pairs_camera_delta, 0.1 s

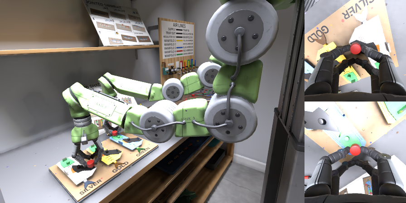R -194 150 871, 6 95 29, -99 10 -13, 20, tips 18 -18 146, 18 18 146, -18 6 142, -18 -6 142. L -237 222 645, 6 95 29, -95 15 -29, 20, tips 18 18 146, 18 -18 146, -18 -6 142, -18 6 142. Base. Camera 439, -6 -95 -29

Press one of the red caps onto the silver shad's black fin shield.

R: position x=+0 y=+6 z=+2 grip=-15 thumb thumb_x=+0 thumb_y=+14 thumb_z=-5 index index_x=+0 index_y=-19 index_z=-7 middle middle_x=+0 middle_y=-6 middle_z=-3 ring ring_x=+0 ring_y=+6 ring_z=-3 | L: position x=+0 y=+5 z=+3 rotation rx=+0.1 ry=+0.0 rz=+0.0 grip=-14 thumb thumb_x=+0 thumb_y=-13 thumb_z=-5 index index_x=+0 index_y=+20 index_z=-8 middle middle_x=+0 middle_y=+7 middle_z=-4 ring ring_x=+0 ring_y=-7 ring_z=-3 | base forward=+0 left=+0 turn_left=+0.0
